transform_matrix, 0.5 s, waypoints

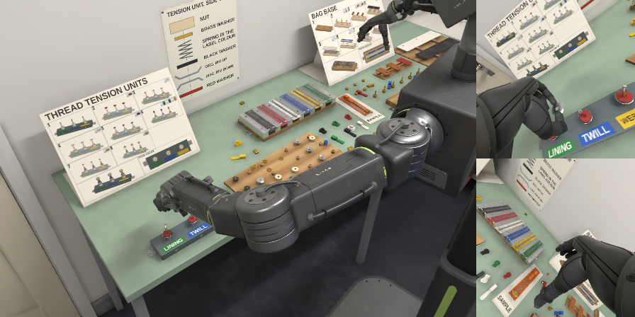R 442 -358 291, 0 0 -100, 100 0 0, 81, tips 13 -10 103, 18 89 104, 3 90 105, -11 90 102, -24 88 86. L 518 454 91, -1 -14 -99, -100 6 0, 9, tips 15 -24 90, 15 -53 92, 6 -36 59, -8 -35 52, -18 -33 47. Base. Camera -157 873 933, 54 -53 -65, -72 -69 -4
right matrix: 0.000 1.000 -0.001 0.442 1.000 0.000 0.002 -0.358 0.002 -0.001 -1.000 0.291; gripper: 0.081; thumb: 0.013 -0.010 0.103; index: 0.018 0.089 0.104; middle: 0.003 0.090 0.105; ring: -0.011 0.090 0.102; little: -0.024 0.088 0.086
left matrix: -0.057 -0.998 -0.009 0.518 -0.989 0.058 -0.137 0.454 0.137 0.001 -0.991 0.091; gripper: 0.009; thumb: 0.015 -0.024 0.090; index: 0.015 -0.053 0.092; middle: 0.006 -0.036 0.059; ring: -0.008 -0.035 0.052; little: -0.018 -0.033 0.047
base: 0.000 0.000 0.000

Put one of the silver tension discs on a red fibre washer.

right matrix: 0.000 1.000 -0.003 0.442 1.000 0.000 0.002 -0.358 0.002 -0.003 -1.000 0.291
left matrix: -0.044 -0.999 -0.002 0.516 -0.990 0.044 -0.132 0.505 0.132 -0.004 -0.991 0.080; gripper: 0.006; thumb: 0.014 -0.025 0.090; index: 0.015 -0.051 0.091; middle: 0.005 -0.036 0.059; little: -0.018 -0.033 0.048
